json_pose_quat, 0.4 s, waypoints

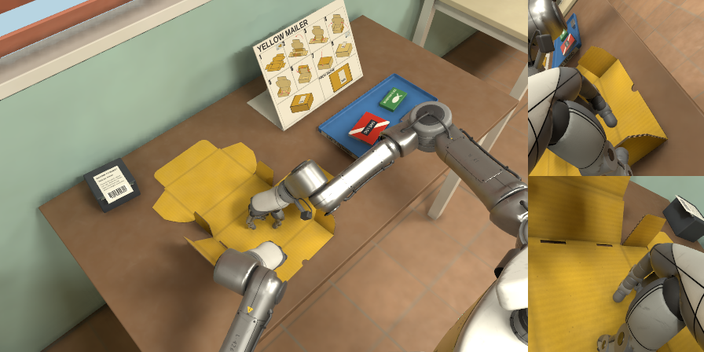R 657 10 799, 1 1 -100, 71 71 1, 28, tips 14 20 134, 16 81 136, 7 47 80, -11 43 72. L 528 134 865, 18 0 -98, 0 100 0, 15, tips 16 -28 122, 18 -73 124, 7 -47 80, -11 -43 71. Base. Camera 187 486 1901, 43 -43 -79, -71 -70 0
{"right": {"position": [0.657, 0.010, 0.799], "rotation": [0.002, 0.382, 0.924, 0.004], "gripper": 0.028, "thumb": [0.014, 0.020, 0.134], "index": [0.016, 0.081, 0.136], "middle": [0.007, 0.047, 0.080], "ring": [-0.011, 0.043, 0.072]}, "left": {"position": [0.528, 0.134, 0.865], "rotation": [0.088, 0.000, 0.996, 0.000], "gripper": 0.015, "thumb": [0.016, -0.028, 0.122], "index": [0.018, -0.073, 0.124], "middle": [0.007, -0.047, 0.080], "ring": [-0.011, -0.043, 0.071]}, "base": [0.000, 0.000, 0.000]}

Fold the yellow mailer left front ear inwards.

{"right": {"position": [0.657, 0.009, 0.788], "rotation": [-0.001, 0.383, 0.924, -0.001], "gripper": 0.029, "thumb": [0.014, 0.022, 0.134], "index": [0.016, 0.087, 0.136]}, "left": {"position": [0.530, 0.135, 0.839], "rotation": [0.088, 0.001, 0.996, -0.001], "gripper": 0.001, "thumb": [0.018, -0.042, 0.119], "index": [0.020, -0.059, 0.119], "middle": [0.007, -0.047, 0.078], "ring": [-0.011, -0.043, 0.069]}}
